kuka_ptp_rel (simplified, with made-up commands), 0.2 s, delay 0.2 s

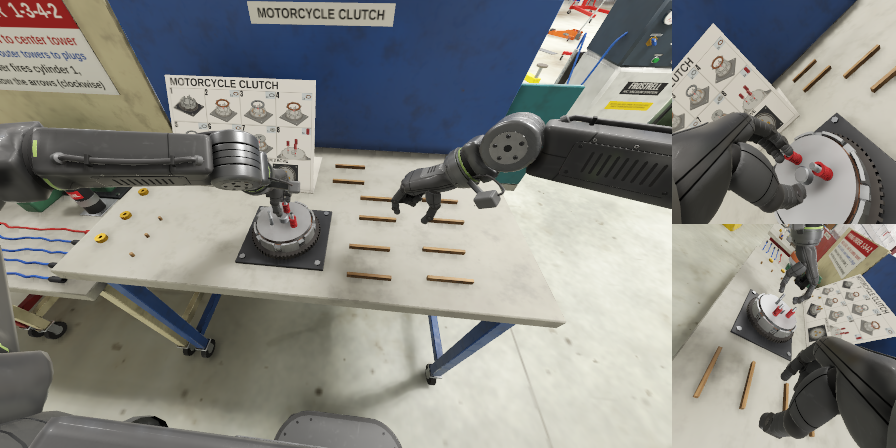R joints 109 50 -108 109 110 -46 -18, 488 -103 152, 1 0 -100, 34 94 1, 27, tips 13 12 105, 12 66 105, 5 37 62, -8 34 55, -18 33 50. L joints 109 51 -112 121 60 -67 79, 513 165 127, 0 0 -100, -100 0 0, 32, tips 13 -17 104, 20 -61 105, 5 -62 105, -8 -34 55, -18 -33 50. Torso joints 691. Base. Camera 133 7 509, 66 7 -75, 10 -99 0

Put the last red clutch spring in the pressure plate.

R: PTP_REL {A1 0.06, A2 0.03, A3 0.06, A4 -0.03, A5 0.11, A6 -0.10, A7 -0.06}
R: GRIP(26.8)
L: PTP_REL {A1 2.17, A2 7.30, A3 -1.26, A4 -1.75, A5 3.03, A6 2.22, A7 -9.78}
SET_torso({t1 -0.8})
